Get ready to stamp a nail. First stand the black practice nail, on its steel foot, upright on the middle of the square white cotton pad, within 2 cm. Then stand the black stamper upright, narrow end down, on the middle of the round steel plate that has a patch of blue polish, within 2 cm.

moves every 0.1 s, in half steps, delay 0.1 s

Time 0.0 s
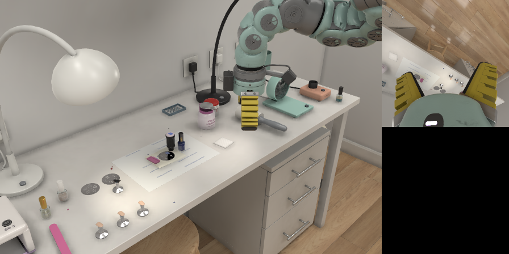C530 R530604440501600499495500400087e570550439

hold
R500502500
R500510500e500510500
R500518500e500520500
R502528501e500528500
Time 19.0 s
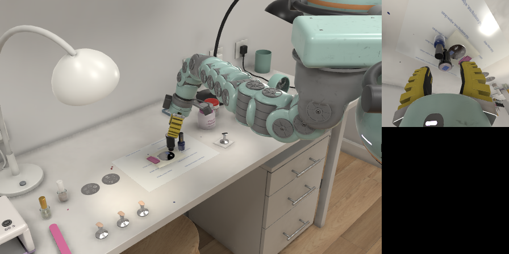C530 R482659519469595501498500400053e514595483

R486544504501500504500
R491528503
R494514500
hold
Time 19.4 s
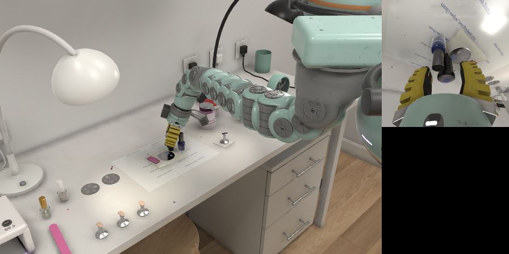C530 R479667520466594501498500400053e515603485

hold
R500500500500500500460
R500500500500500500460
R500500500500500500460
hold
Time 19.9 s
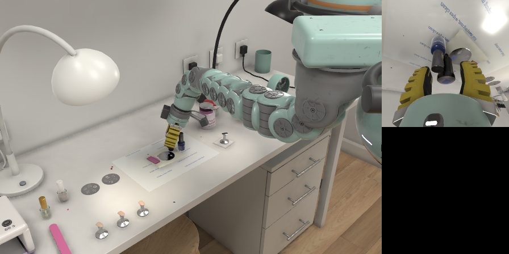C530 R479667519466594501498500400052e515604485

R500500500500500500460
R502500501500500500460
R500500500500500500465
hold
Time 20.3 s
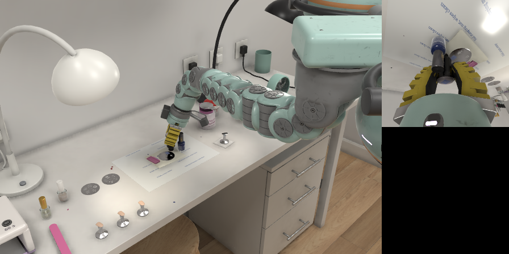C530 R479667519466594501498500400026e515604485

hold
hold
hold
hold
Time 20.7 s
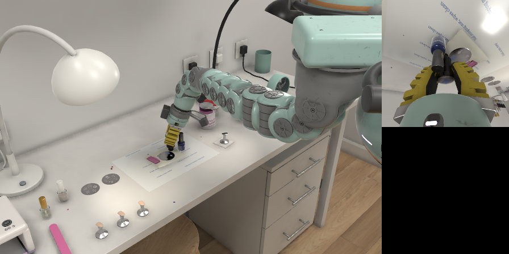C530 R479667519466594501498500400025e515604485

R501484498
R498468493
R489468474
R481480452
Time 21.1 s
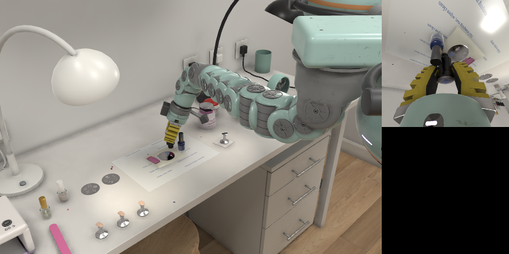C530 R479663518466594501498500400025e514600484

R483504453
R488516471
R499516489498500499500e495528484
hold
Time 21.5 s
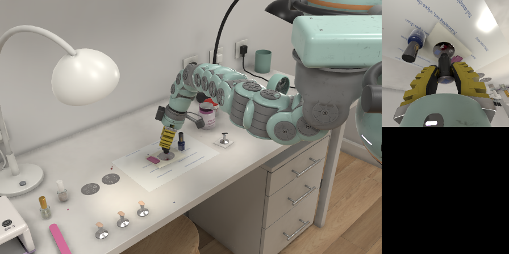C530 R476663510466594500498500400025e510595477

hold
R498498501
hold
R500500500
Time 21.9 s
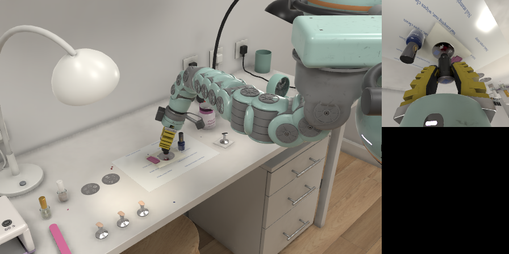C530 R476663510466594500498500400025e510598476

R500504500
R500512500
R499516502502500499500
R499512502
R500506500
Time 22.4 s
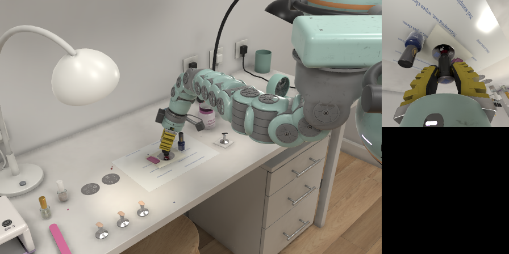C530 R476665510466594500498500400025e510600476

R500502500
hold
hold
R500502500500500500522
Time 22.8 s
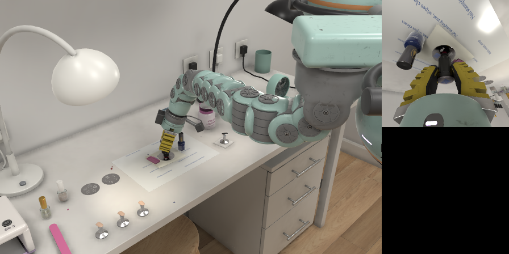C530 R475666510466594501498501400025e510600476

hold
hold
hold
hold
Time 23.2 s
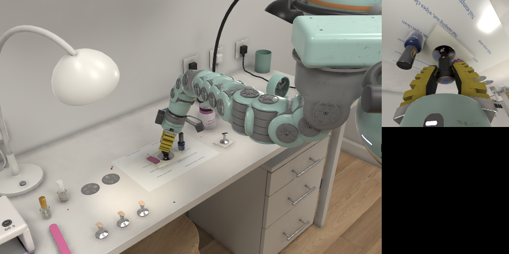C530 R475666510466594501498501400029e510600476

hold
R500494500
R500474500
R500448500499498502540
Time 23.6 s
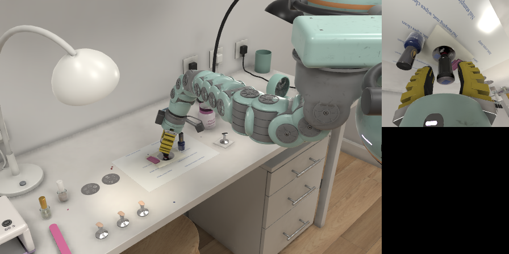C530 R476666510466594501498501400046e510600476

R498420499499498502540
R501406498498500499540
R501416498498500499537
R500438500
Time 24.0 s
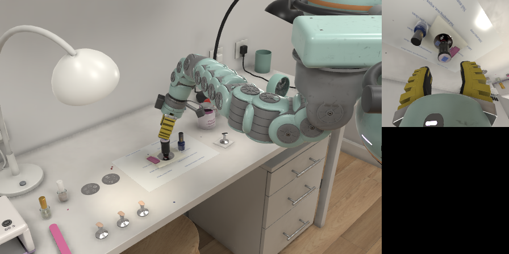C530 R476653511465594501498501400054e510591473

R501468498
R500488500
hold
hold
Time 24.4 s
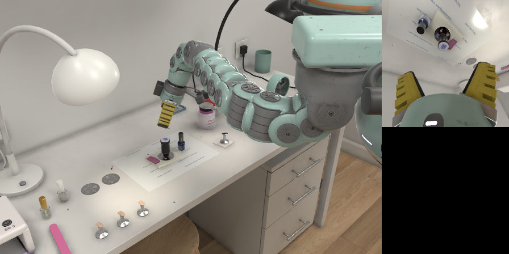C530 R475641510465594501498500400086e510587473

hold
hold
hold
hold
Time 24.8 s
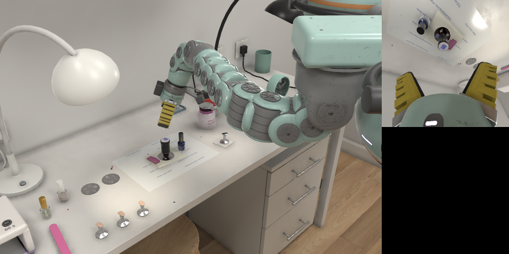C530 R476642510465594500498500400087e510587473

hold
hold
hold
hold
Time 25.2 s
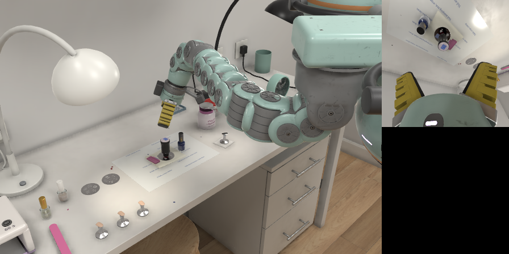C530 R476641510465594500498500400087e510587473

hold
hold
hold
hold
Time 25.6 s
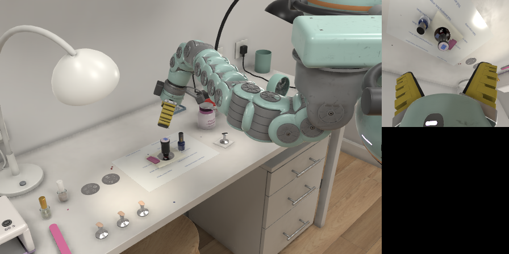C530 R476642510465594500498500400087e510587473

done
